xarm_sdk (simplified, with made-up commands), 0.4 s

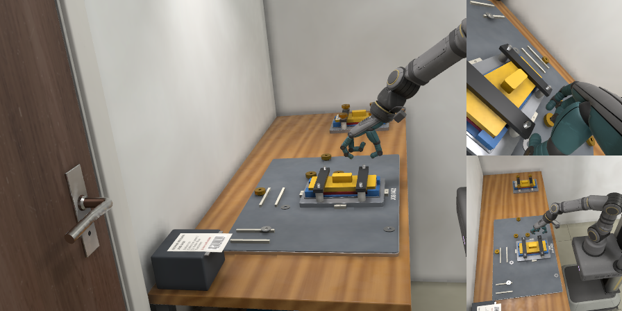R 400 -81 840, 2 4 -100, 100 0 2, 26, tips 13 13 91, 13 67 93, 5 37 62. Base. Camera 285 1287 1338, 30 -90 -31, -95 -27 -14
arm.set_servo_cartesian([400.3, -81.5, 840.2, 179.0, -2.0, 90.0])
arm.set_gripper_position(278)
arm.move_thumb(13.0, 12.8, 91.3)
arm.move_index(12.8, 66.9, 93.1)
arm.move_middle(5.1, 36.7, 62.4)
base.move(0.0, 0.0, 0.0)

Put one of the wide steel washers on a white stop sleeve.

arm.set_servo_cartesian([401.2, -103.9, 824.5, 179.8, -0.8, 89.9])
arm.set_gripper_position(244)
arm.move_thumb(13.0, 15.2, 90.3)
arm.move_index(13.2, 64.4, 90.9)
arm.move_middle(5.1, 36.7, 62.3)
base.move(-0.1, -0.1, 0.0)
